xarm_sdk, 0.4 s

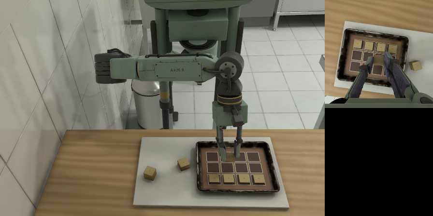R 623 78 82, 37 5 -93, 14 -99 1, 28. Camera 1178 -46 772, -73 -7 -68, -5 100 -6
arm.set_servo_cartesian([622.9, 78.3, 82.5, 179.7, -21.7, 8.0])
arm.set_gripper_position(200)

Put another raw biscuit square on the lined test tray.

arm.set_servo_cartesian([624.9, 154.4, 65.9, 179.9, -21.6, 1.0])
arm.set_gripper_position(181)
